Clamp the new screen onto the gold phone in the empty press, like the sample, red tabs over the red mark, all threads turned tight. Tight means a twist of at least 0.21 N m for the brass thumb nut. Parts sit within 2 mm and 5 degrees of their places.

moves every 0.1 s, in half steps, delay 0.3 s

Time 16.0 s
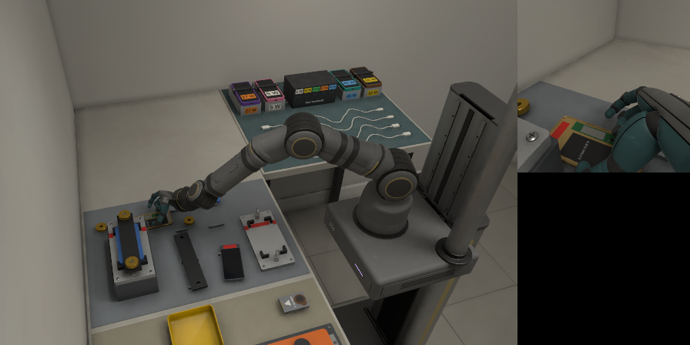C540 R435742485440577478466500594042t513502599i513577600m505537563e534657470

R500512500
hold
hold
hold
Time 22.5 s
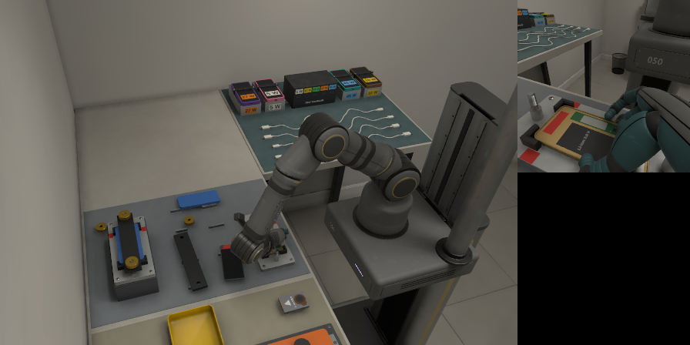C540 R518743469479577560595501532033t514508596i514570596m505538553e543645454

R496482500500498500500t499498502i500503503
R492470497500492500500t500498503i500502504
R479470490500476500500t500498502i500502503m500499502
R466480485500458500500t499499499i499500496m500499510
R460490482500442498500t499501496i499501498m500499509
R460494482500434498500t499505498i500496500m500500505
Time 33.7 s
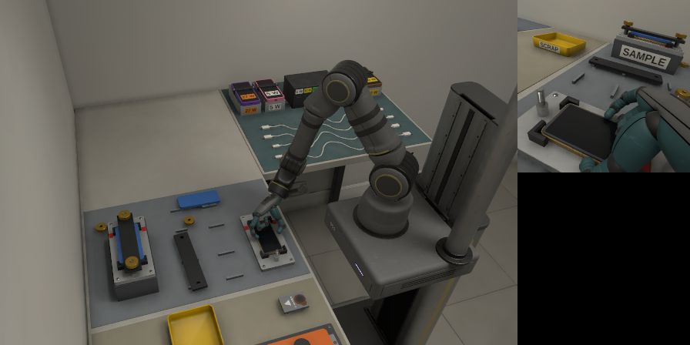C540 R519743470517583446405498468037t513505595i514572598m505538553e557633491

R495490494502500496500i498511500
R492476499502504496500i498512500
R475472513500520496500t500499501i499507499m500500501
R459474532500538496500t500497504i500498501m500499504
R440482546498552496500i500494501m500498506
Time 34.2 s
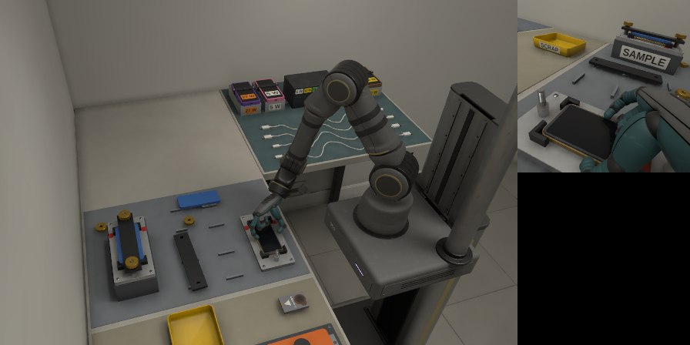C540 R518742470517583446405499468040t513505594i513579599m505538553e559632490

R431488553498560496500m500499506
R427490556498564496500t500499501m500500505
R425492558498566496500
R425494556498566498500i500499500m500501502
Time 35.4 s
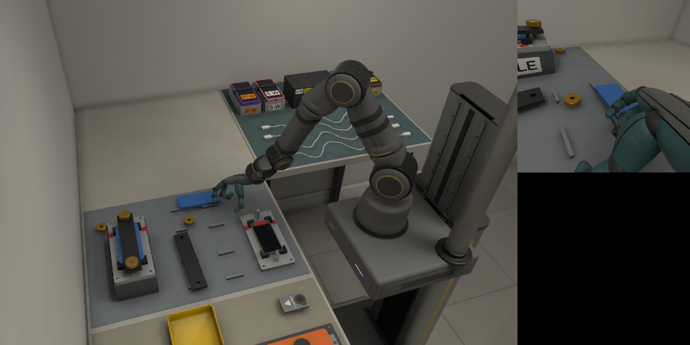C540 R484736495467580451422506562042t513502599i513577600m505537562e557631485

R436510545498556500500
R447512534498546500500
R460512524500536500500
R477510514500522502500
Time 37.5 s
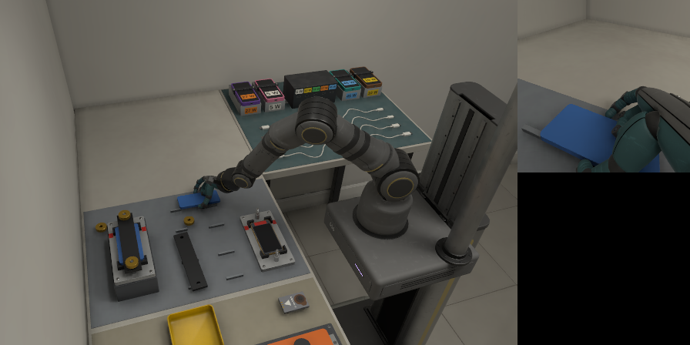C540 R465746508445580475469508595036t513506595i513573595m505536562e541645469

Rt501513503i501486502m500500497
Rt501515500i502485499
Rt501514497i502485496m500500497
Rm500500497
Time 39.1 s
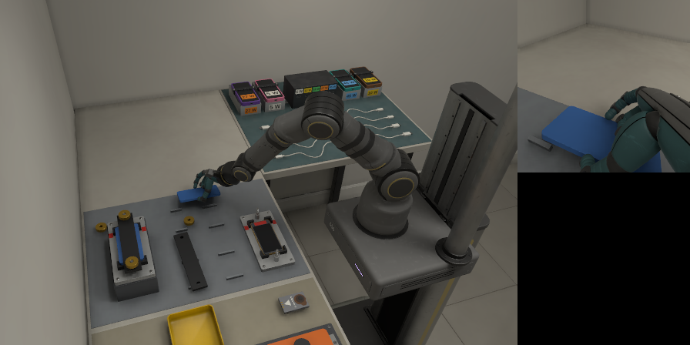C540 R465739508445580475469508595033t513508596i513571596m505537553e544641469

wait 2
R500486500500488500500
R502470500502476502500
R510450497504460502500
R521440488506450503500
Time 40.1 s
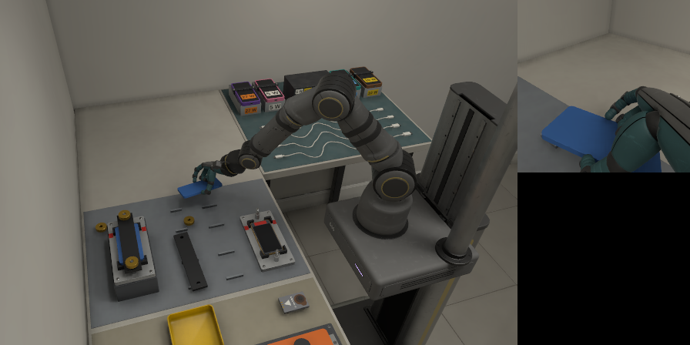C540 R468730506453580464444505583034t513508596i513571596m505538553e554633483

R575468444507432507500
R580480440505432508500
R588490435503432506500
R591496428501432506500
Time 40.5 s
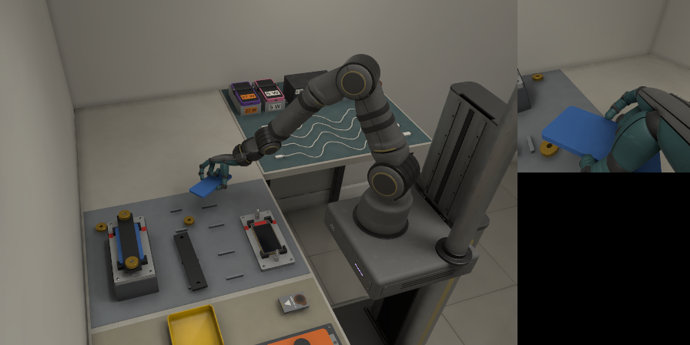C540 R481721496468581451414497551034t513508596i513571596m505538553e568627492

R597504426501434506500
R599512424499436508500
R599526424499438508500
R595538426499442508500
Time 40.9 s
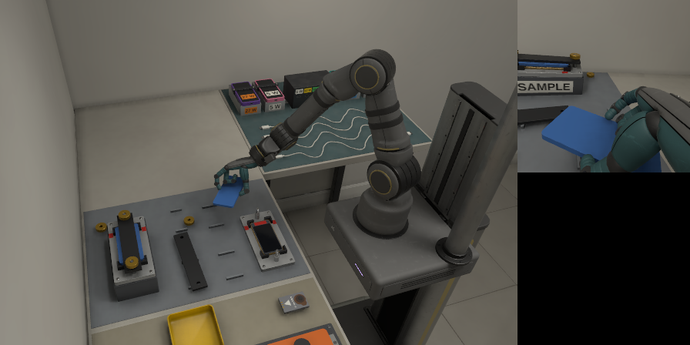C540 R495720486483581443402493519034t513508596i513571596m505538553e574624491

R582556437499450506500
R565568449498458504500
R541570468498468502500
R522558482498476502500
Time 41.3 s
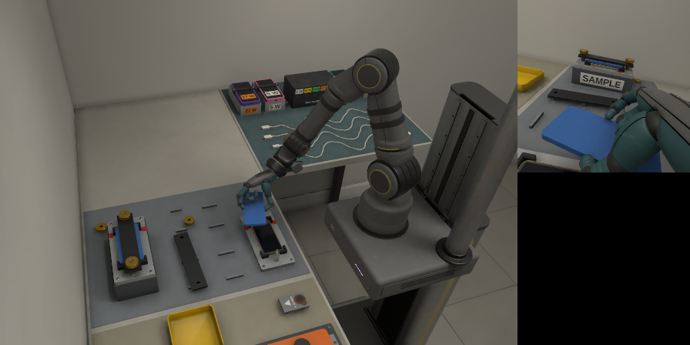C540 R512726473499580440402488486034t513508596i513571596m505538553e573625493

R509538493
R502518498500494500500
hold
hold
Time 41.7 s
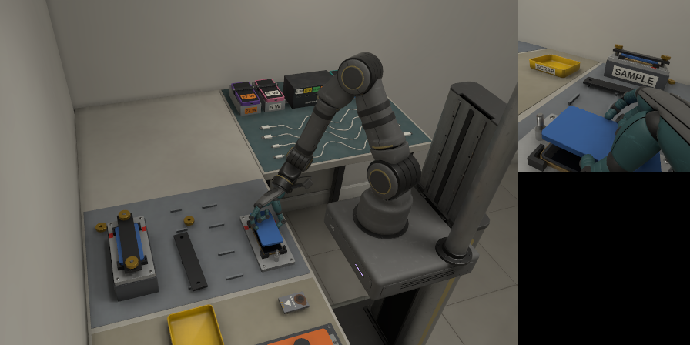C540 R518736469507580440406486470034t513508596i513571596m505538553e567632501

hold
R500508498
R500516498
R500524498e490520521
R498524500e492520521
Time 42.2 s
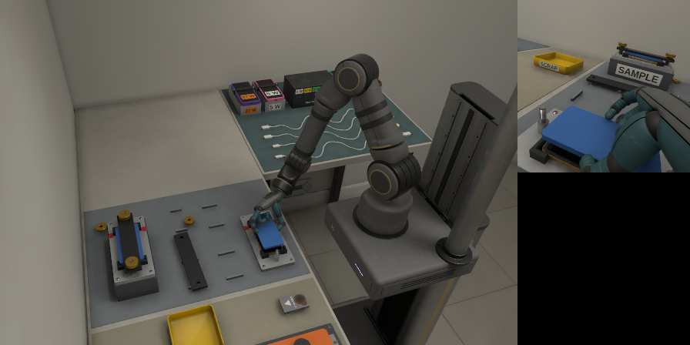C540 R518737469508580440406486469034t513508596i513571596m505538553e566633502

R500518500e494514517
Re497506506
hold
hold
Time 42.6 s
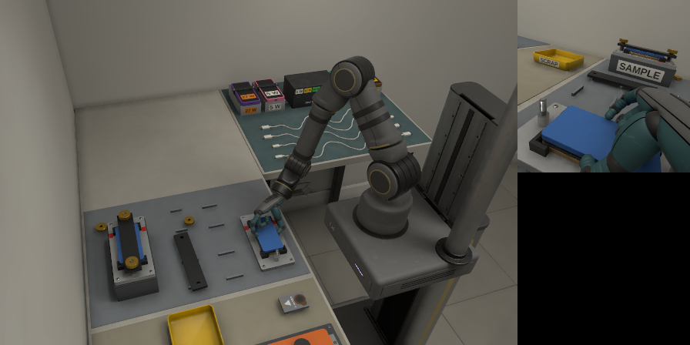C540 R518742469508580440406486469034t513508596i513571596m505538553e564636505

Rt500510499i501489498
R498498500t500504500i500496500
R498496500t500500501i500500501
R498494498t500498502i500501502
R496482498t500499502i500502503
R489468495500498498500t499498504i500503504
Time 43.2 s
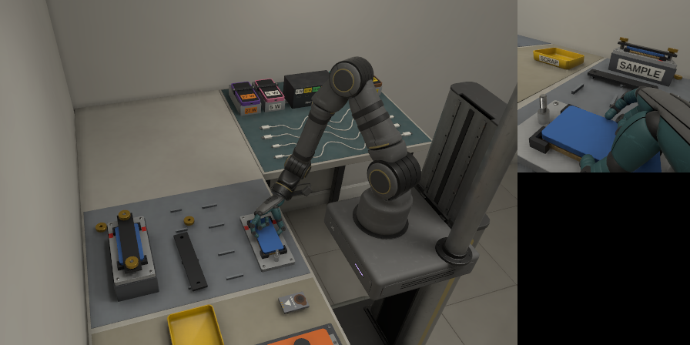C540 R518741469508580440406486470034t513507596i513572597m505538553e564636505

R462464484502498496500t499499503
R431470471501496494500t500499499i500499496m500499509
R401482460501496494500t501500498i500494490
R381488452501496494500t500510500i500498498
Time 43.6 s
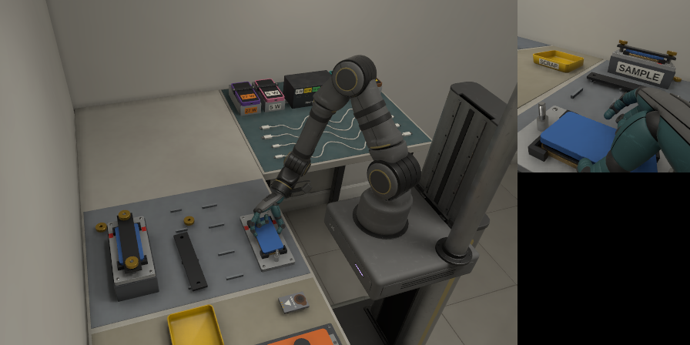C540 R517737468509580440406487469041t512502600i513575601m505538553e566633501

R363500442499496494500t495519502i500500505m500500501
R357514434502498496500m500500498e429550491
R365526435500498500500t476522501i500497500
R378518446500500502500t484511498i500495497m500500498
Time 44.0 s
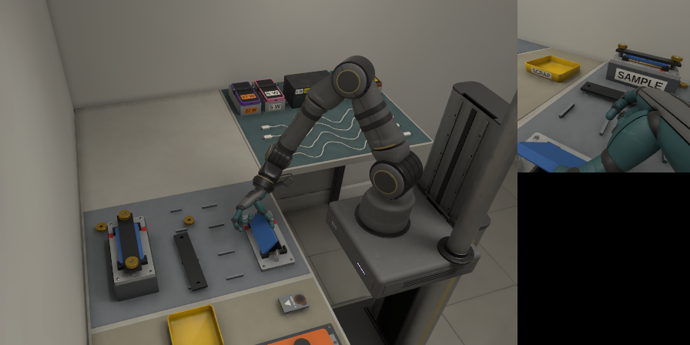C540 R501731463517579441406494465052t538489595i513572598m505536562e559633496

R387506455500498500500t495507497i500495497m500500498
R395512458502498496500t498497496i500503495m500500503
R416518466t499497496i500502494
R439522476502500498500t500498496
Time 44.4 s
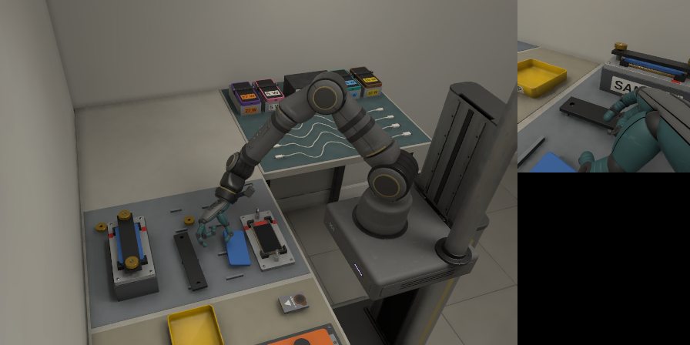C540 R479735453520579442407497463027t514512596i513567598m505536559e546644492

R467516487t500501497i500498497
Rt500502499i500499500
R496502498t500507498i501493498m500500498
Rt499500500i500499500m499500500
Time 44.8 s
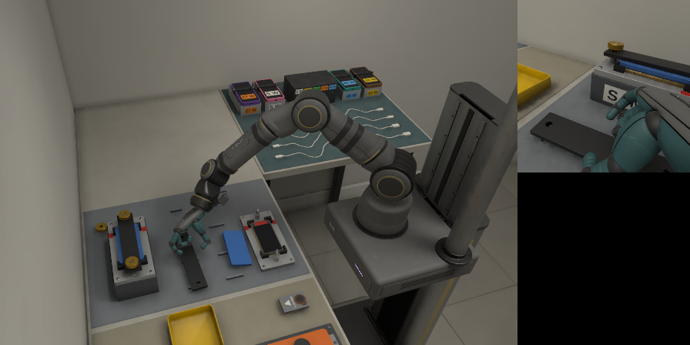C540 R467738448523579443407500462030t513510592i513569592m505536562e539652488

Rt500500499m500500501
R500502500t500498500m500500501
R500512498
R502524498498500498500
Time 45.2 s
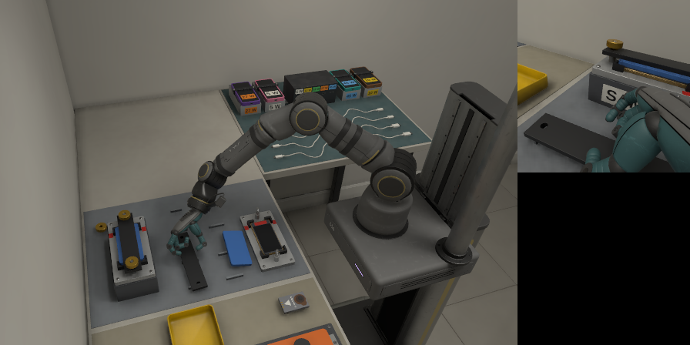C540 R466738448522579443407499462026t513512591i513566591m505536562e539652488

R502534498
R502536500e491526511
R500524500
hold
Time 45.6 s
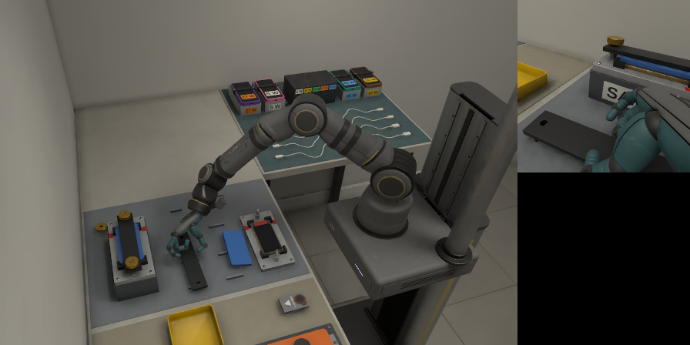C540 R467742448523578442407500462027t513512591i513567591m505536562e537654488

R500502500
hold
Rt500505500i500495500
hold
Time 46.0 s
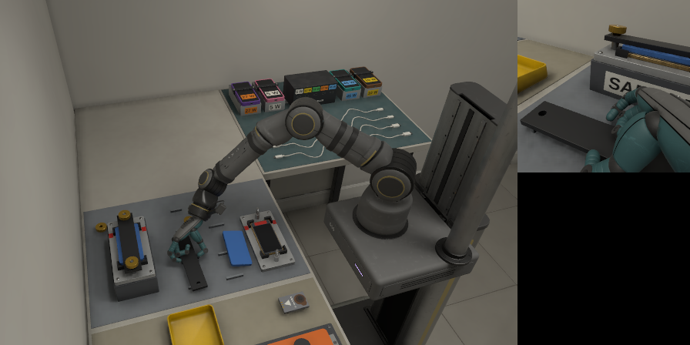C540 R467745448523579442407500462027t513512591i513567591m505536562e537657489

R500502500t501504500i501495500
Rt501502500i501495500
Rt500500499i500497499
Rt500506498i501493497m500500498
R500500500t500512497i502488495m500500497
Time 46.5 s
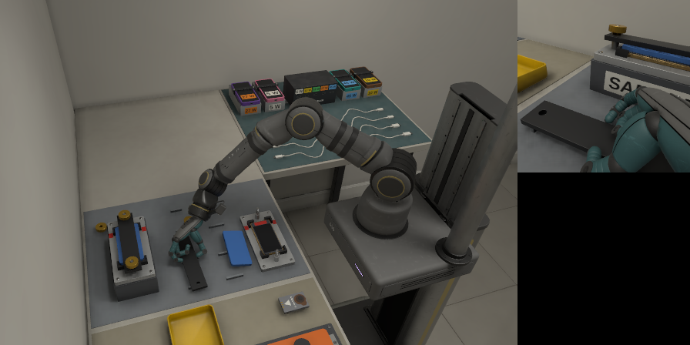C540 R467745448523578442407499462022t514515591i514562592m505536562e537657489

Rt500514497i502487495
Rt500514496i502485494m500500497
R500502500t500515496
Rm500500497
hold
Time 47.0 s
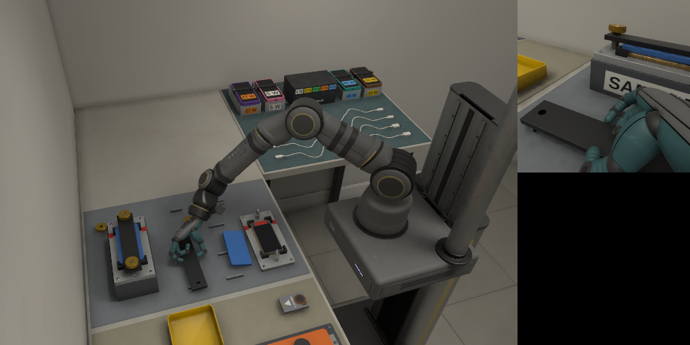C540 R467745448523578442407500462022t514515591i514562591m505536559e537657489

R500498500
R500492500m500500498
R500482500
R500472500
R500466500t501515495m500501498
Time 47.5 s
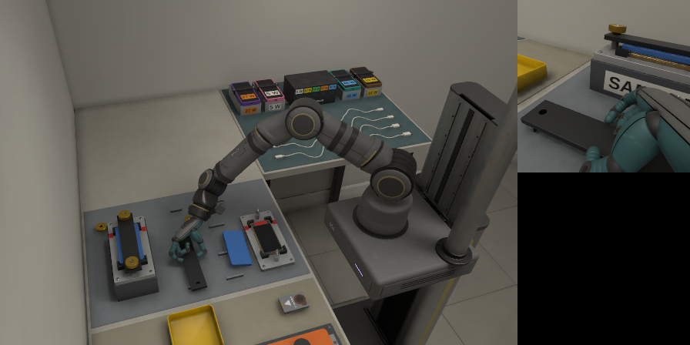C540 R467745448523579443407500462022t513515591i514562591m505537556e537657489

R500464500
R500472500
R500482500
hold
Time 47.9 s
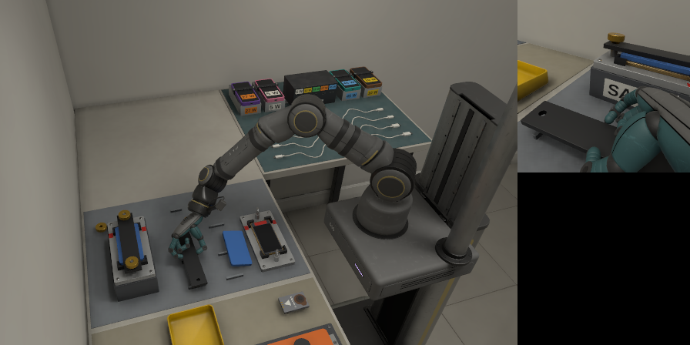C540 R467740448523579442407500462022t513515591i514562591m505537554e538653488

hold
hold
R509486505
R523472512
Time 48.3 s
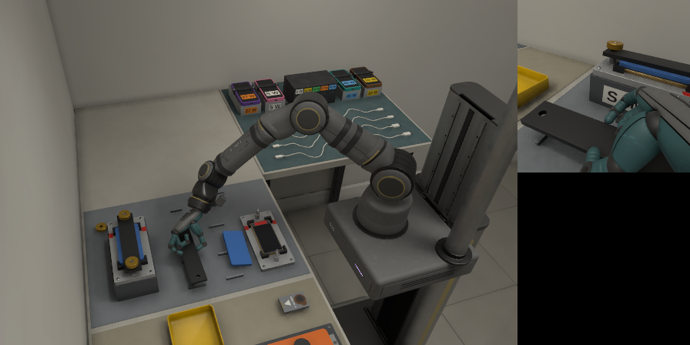C540 R467738448523578442407500462022t513515591i514562591m505538553e539652488

R551462523500502500500
R573462531500502498500e552438519
R595468541e563436524
R605476546500502496500e567438521
R612484549500502496500e568444515
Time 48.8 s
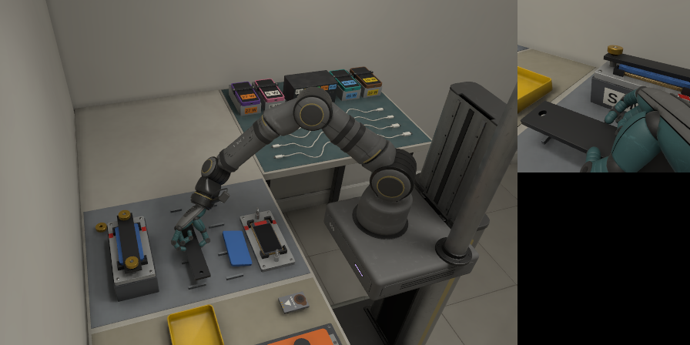C540 R472733450522579442407499463022t513515591i514562591m505538553e544645489

R614490549e565450509
R616494549502502496500e563456506
R614500549
R607504545500502496500
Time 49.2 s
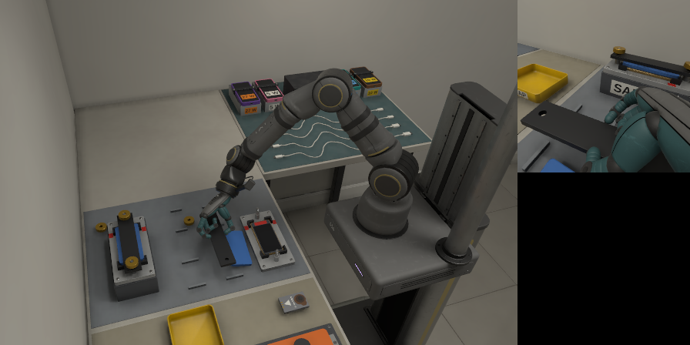C540 R490729458523578442406501465022t513515591i514562591m505538553e556635492

R595510541
R571514531
R551516523500500498500
R527512513
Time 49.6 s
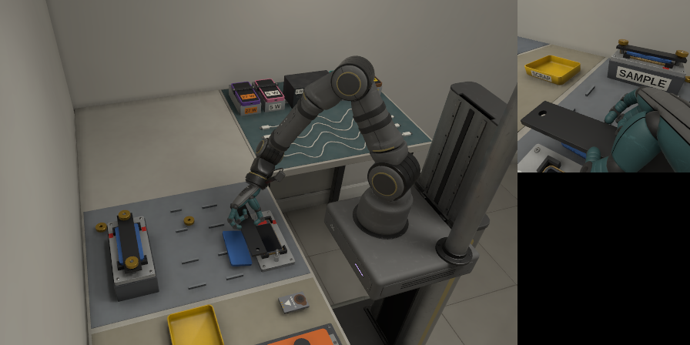C540 R509729466523578442406502466022t513515591i514562591m505538553e565629493

hold
hold
hold
hold
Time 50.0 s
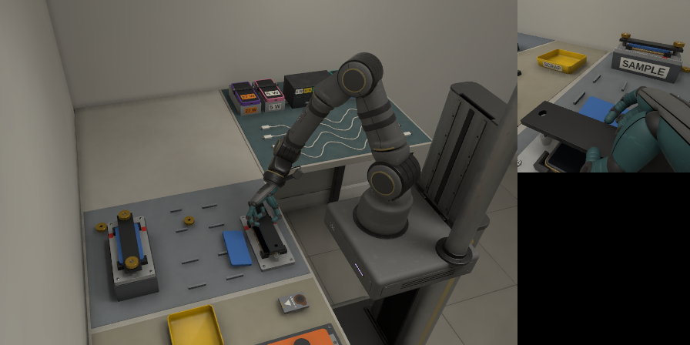C540 R517732469523578441406503467022t513515591i514562591m505538553e567628494

R498502498
R500508498
R500512496500500498500
R500514498t501515494i503486495m500500499
R498514498
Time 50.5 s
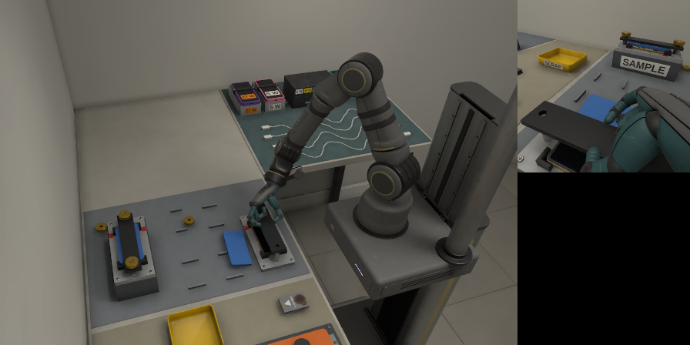C540 R517732469523578441406503466022t513515591i514562591m505538553e566629494

R498514500
R500514500
R500514500
R500512500
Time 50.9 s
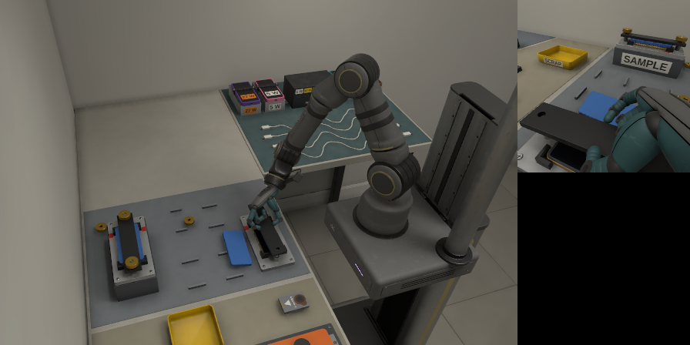C540 R517735469524577441406504466021t514516591i515563592m505538553e565630496

R500514500
R500514500
R500498500
hold
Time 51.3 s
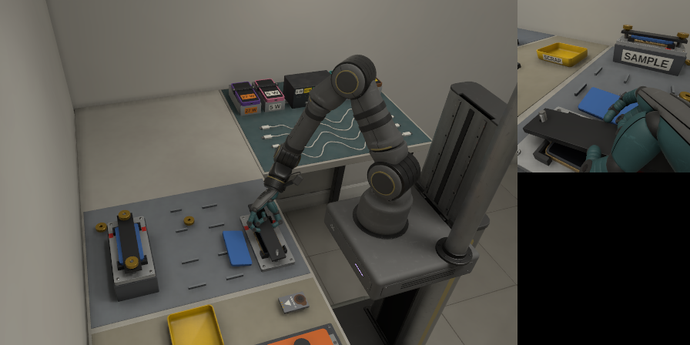C540 R517737469524577441406503466021t514516591i515563592m505538552e563631497

hold
hold
hold
hold
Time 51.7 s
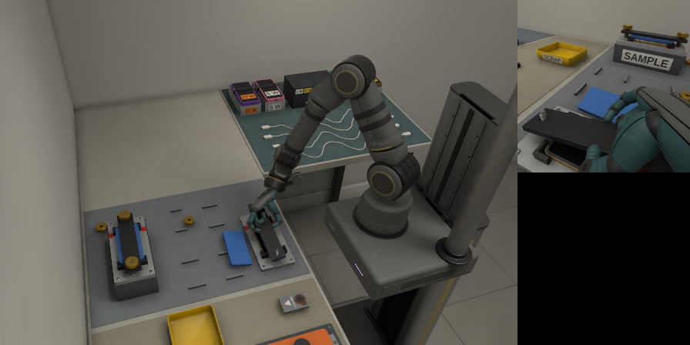C540 R517737469524578441406504467021t514516590i515563593m505538552e563631497

R498496500
R498492500t499513496i501483493
R500486500
R500480500
R498476502
R494474501
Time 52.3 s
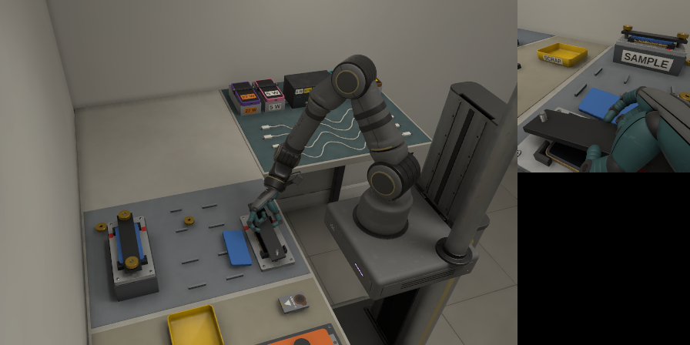C540 R518735469524577441406504466022t513516591i513563593m505538552e564631496

R481472494
R464472484t502512497i502490496
R438480466i501495500
R432488463t501493504i498509506m500499510
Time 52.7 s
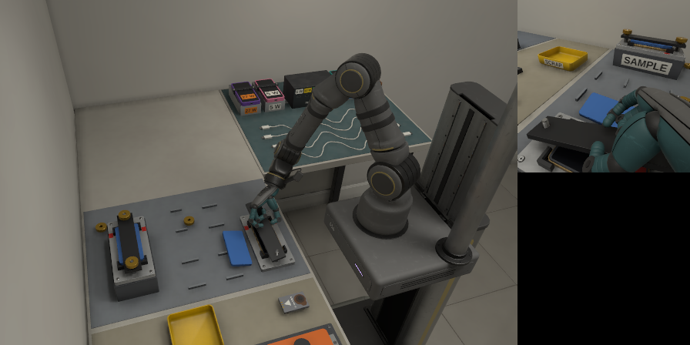C540 R516731468524577441406504466002t513528587i516547586m505538552e566628494

R451494473t500492503
R479498488t500492503
Rm500500502
Rm500500501
